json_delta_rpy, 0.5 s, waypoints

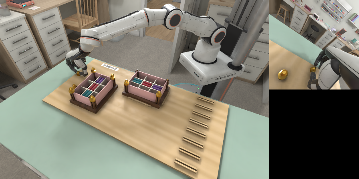R 896 -84 18, 0 -1 -100, 59 -81 1, 15, tips 24 41 155, 25 93 157, 8 62 105, -14 57 94, -31 55 84. Camera 853 740 632, -25 -67 -70, -94 35 1

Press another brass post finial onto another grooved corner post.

{"arm": {"position": {"x": 0.2, "y": -0.4, "z": -1.0}, "rotation": {"roll": 0.1, "pitch": 0.0, "yaw": 0.0}, "grip": 0.06, "thumb": {"thumb_x": 0.0, "thumb_y": 5.0, "thumb_z": 0.0}, "index": {"index_x": 0.0, "index_y": -5.0, "index_z": 0.0}, "middle": {"middle_x": -0.1, "middle_y": 0.1, "middle_z": 0.2}, "ring": {"ring_x": -0.1, "ring_y": 0.2, "ring_z": -0.3}, "little": {"little_x": 0.2, "little_y": -0.5, "little_z": 0.3}}}
